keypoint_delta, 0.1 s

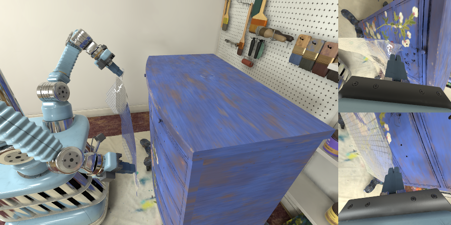R -123 515 405, 64 65 40, 72 -69 -5, 1. L -252 338 875, 67 74 8, 73 -62 -29, 2. Camera 1147, 2 55 83, 100 -3 0

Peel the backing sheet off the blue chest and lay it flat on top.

R500450501505502490499508492 L499489508497501506504496501
